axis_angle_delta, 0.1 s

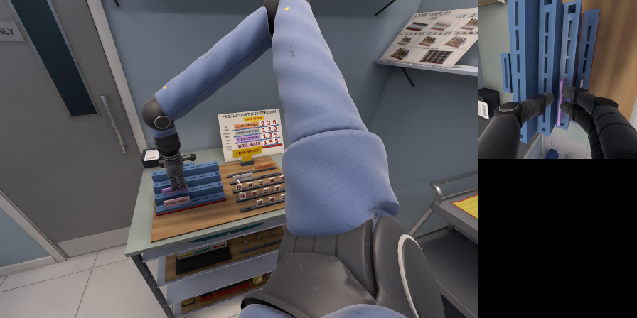R 697 -392 993, 28 -19 -94, -78 52 -34, 12, tips 0 -18 177, 15 17 178, -15 16 178. Base. Head -51 33. Camera 112 -76 1516, 52 -65 -55, -78 -62 0

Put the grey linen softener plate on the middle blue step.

position: -1.8 -2.8 1.9; rotation: 0.54 0.84 0.00 3.2; gripper: 1.4; thumb: 0.0 -0.1 0.0; index: 0.0 0.1 -0.1; middle: 0.0 0.2 0.0
base: 0.0 0.0 0.0
